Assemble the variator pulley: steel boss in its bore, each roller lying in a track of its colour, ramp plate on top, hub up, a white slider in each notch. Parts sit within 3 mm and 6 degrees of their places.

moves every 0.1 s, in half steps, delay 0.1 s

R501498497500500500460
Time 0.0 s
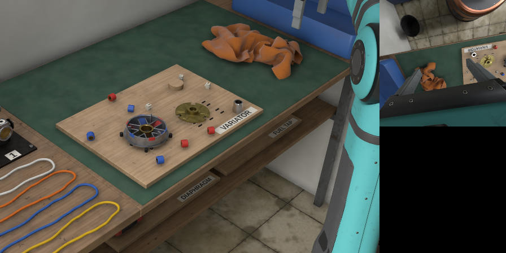C536 R581663596500600500437500422110

R490502492500502500460
R476510484500506500460
R446528470500514500464
R417550455501522502500
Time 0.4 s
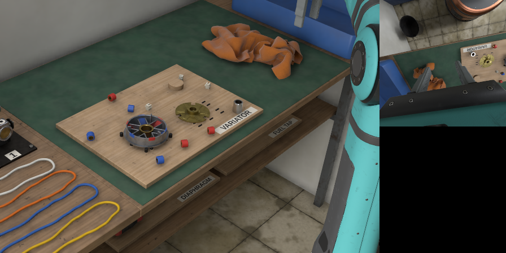C536 R579665594500600500435500424050

R390572442501528502500
R373586434500532500500
R373594434500532500500
R383596439500530500500
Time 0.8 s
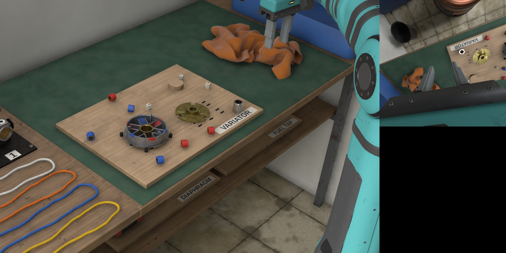C536 R559678584501600500423500436042

R411596452501524502500
R440596465501516502500
R467592481
R485582491501504502500
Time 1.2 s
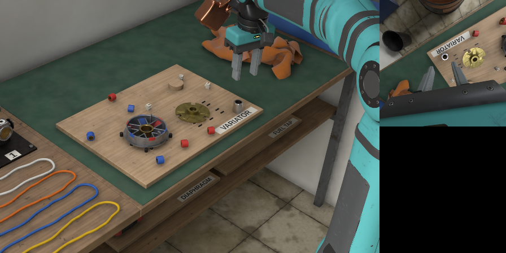C536 R544696576501600500415501448042

R495564496
R501548497
R501532497
R501518497
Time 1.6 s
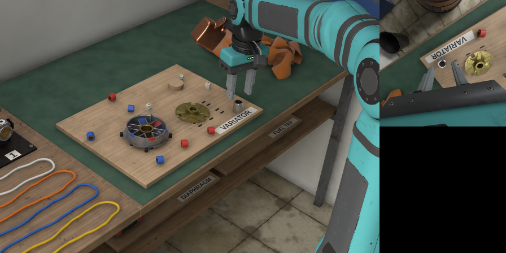C536 R543708576500600500414500449042

R501508497
hold
hold
hold
hold
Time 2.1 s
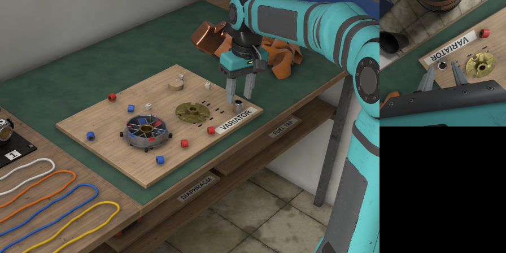C536 R543710576500600500414500449042

hold
hold
R501496497
R501494497
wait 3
R501508497
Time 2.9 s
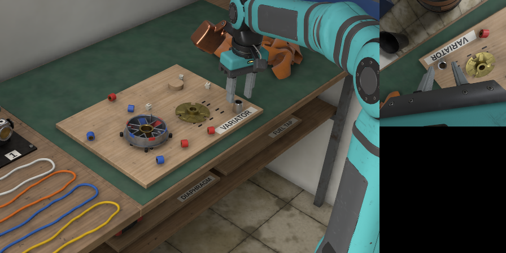C536 R543710576500600500414500449042

R502518499500500500491
R502518499
R500512500
hold
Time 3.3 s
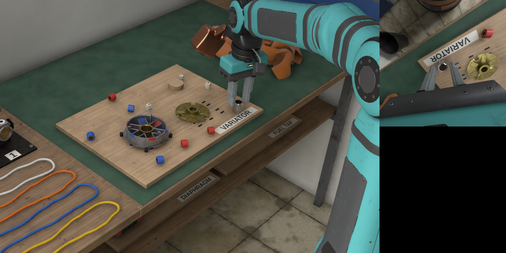C536 R543713576500600500414500449033

hold
hold
R501498497500500500467
hold
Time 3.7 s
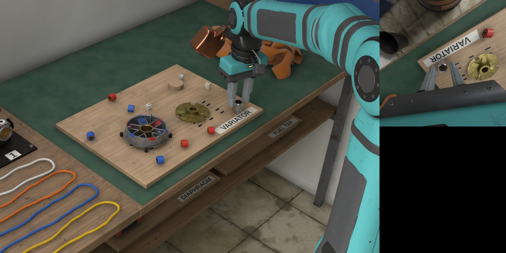C536 R543713576500600500414500449030

hold
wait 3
R502482499
R498464497
R486438490
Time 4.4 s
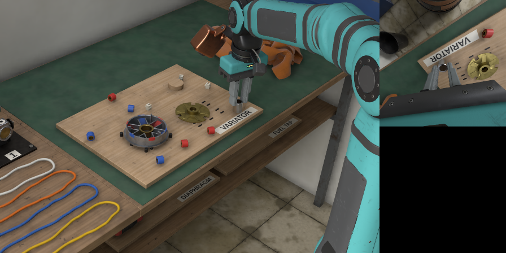C536 R543712576500600500414500449023

R471428480
R444440467
R421466453
R397488442
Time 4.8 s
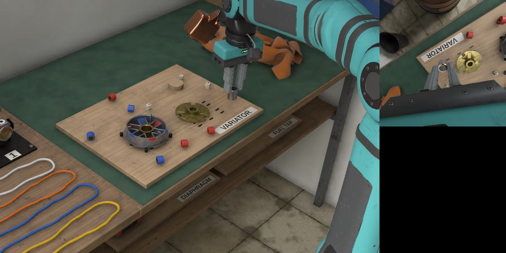C536 R537701572500600500414500449023

R387496434
R381498431
R380498429
R379498428
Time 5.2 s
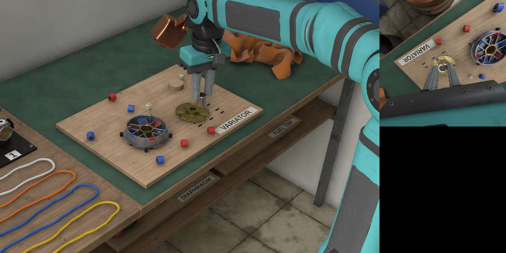C536 R516701560501600501414501449023

R380498429
R391498436
R406500446
R432504460
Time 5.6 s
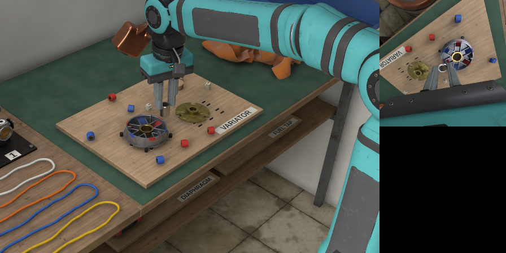C536 R496700548501600501414501449023

R457510473
R480520487
R494526494
R500522500
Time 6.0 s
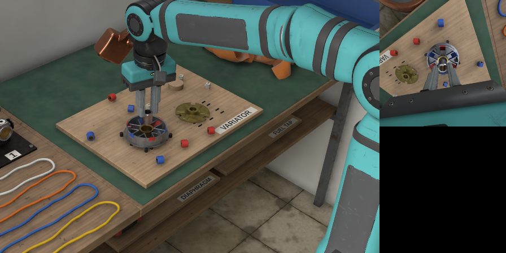C536 R488703543500600500414500449023

R500514500
hold
hold
R502498499
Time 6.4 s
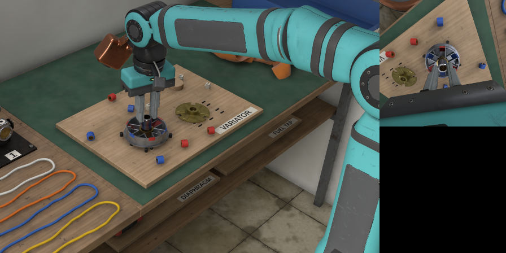C536 R488706543500600500414500449023

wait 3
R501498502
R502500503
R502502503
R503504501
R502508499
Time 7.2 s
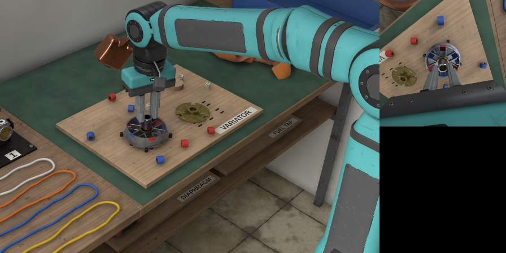C536 R488706544500600500414500449023

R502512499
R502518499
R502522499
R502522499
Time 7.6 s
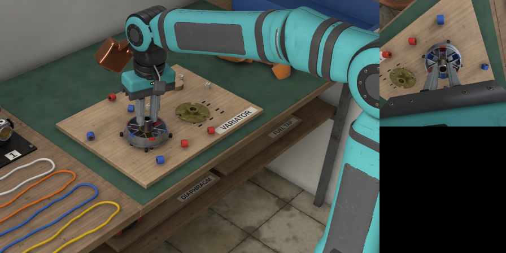C536 R488709544500600500414500449023

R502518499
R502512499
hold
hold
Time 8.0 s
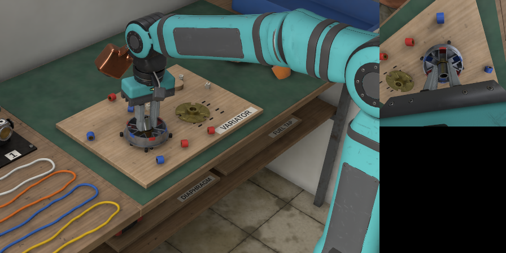C536 R488713544500600500414500449023

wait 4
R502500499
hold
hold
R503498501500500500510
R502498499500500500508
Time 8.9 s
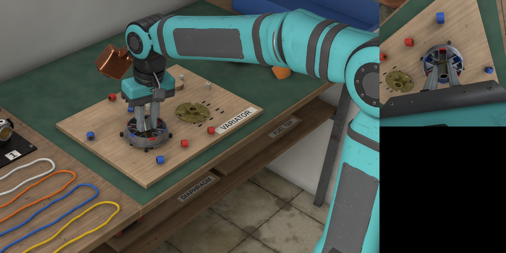C536 R488713544500600500414500449023

R502498499
hold
R502490499
R502474499
R509464499500502500500
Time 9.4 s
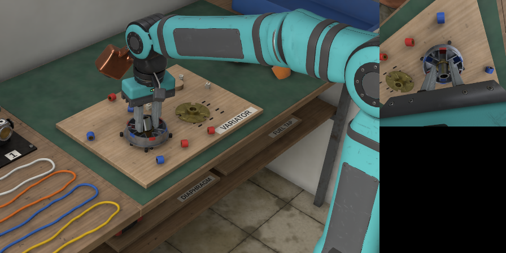C536 R488713544500600500414500449031

R524462501500504500500
R550472504500510500500
R580484506500514500500
R607494508500520500500
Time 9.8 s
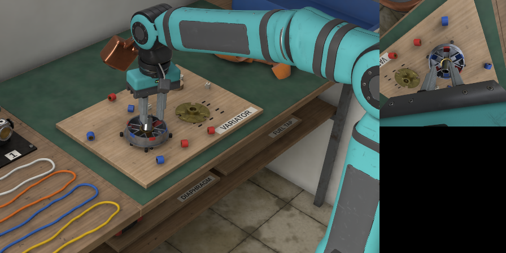C536 R492707545500600500413500451031

R625496511500524500500
R628502511500526500500
R618510511502522499500
R594518507502518499500
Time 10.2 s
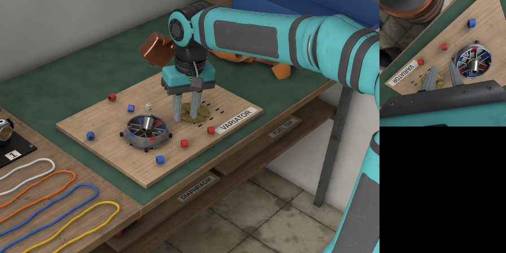C536 R513707547499600500407499463031

R564528504501512497500
R537526503
R517520501
R506510498
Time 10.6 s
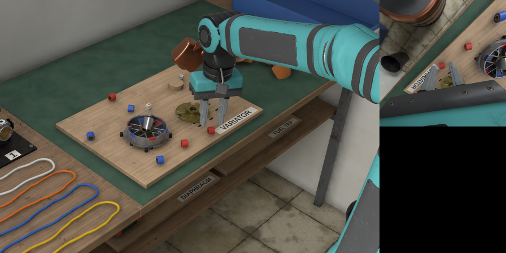C536 R526711549500600500404500472031

hold
hold
hold
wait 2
R502506499
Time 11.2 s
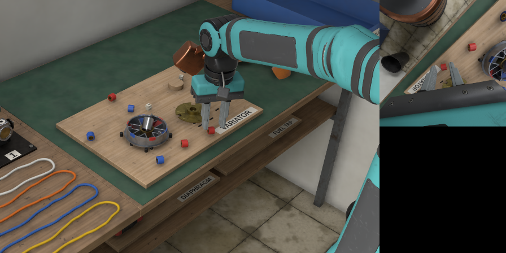C536 R527713549500600500404500472031

R499514498501500502492
R499516498
R501510497
R502504499
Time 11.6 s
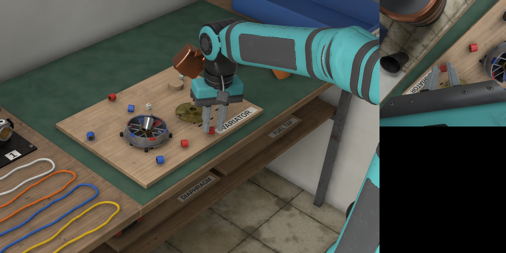C536 R527715549500600500404500472023

hold
hold
R502498499500500500477
hold
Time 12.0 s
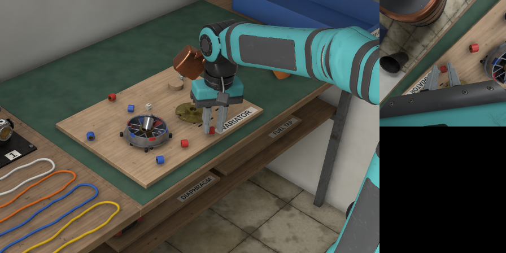C536 R527716549500600500404500472023

hold
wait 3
R499482498
R496464498500502500500
R486440497500512500500
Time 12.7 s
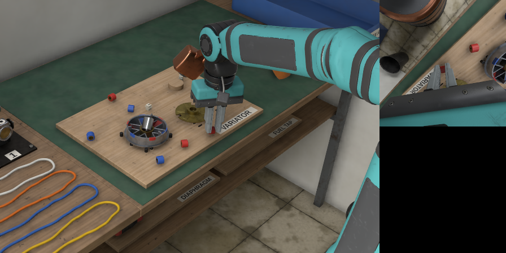C536 R527715549500600500404500472013

R470428498500526500500
R442442499500548500500
R417468500500568500500
R396490500500586500500
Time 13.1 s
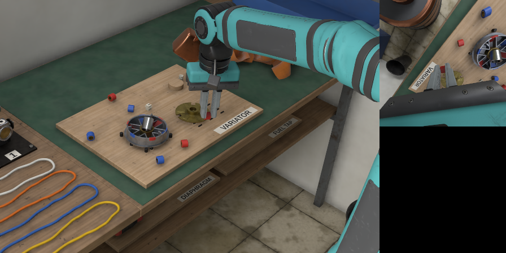C536 R522704549500600500401500487013

R386496499500596500500
R389498497500592500500
R404498497500582500500
R431506499499560503500
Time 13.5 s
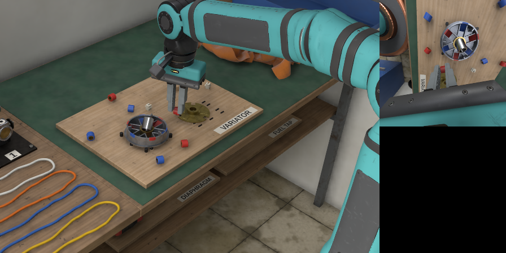C536 R502703548501600500409501541013

R457516499499538503500
R480524498501518502500
R493528497500508500500
R499524498
